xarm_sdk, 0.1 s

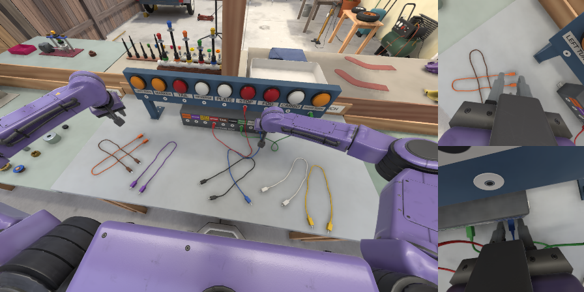R 623 -142 58, 51 -1 -86, -3 -100 0, 29. L 517 485 191, 39 32 -87, 64 -77 0, 30. Base. Head 7 56. Camera 122 9 624, 55 7 -83, 12 -99 0
right.set_servo_cartesian([623.3, -141.9, 58.5, 180.0, -30.9, -1.5])
right.set_gripper_position(265)
left.set_servo_cartesian([516.5, 485.0, 191.1, 179.8, -30.0, 39.8])
left.set_gripper_position(270)
base.move(0.0, 0.0, 0.0)
head.move(7.1, 56.1)

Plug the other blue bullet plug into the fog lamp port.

right.set_servo_cartesian([620.5, -142.4, 60.3, 180.0, -30.9, 0.0])
left.set_servo_cartesian([515.9, 484.7, 191.6, 179.8, -30.0, 39.8])
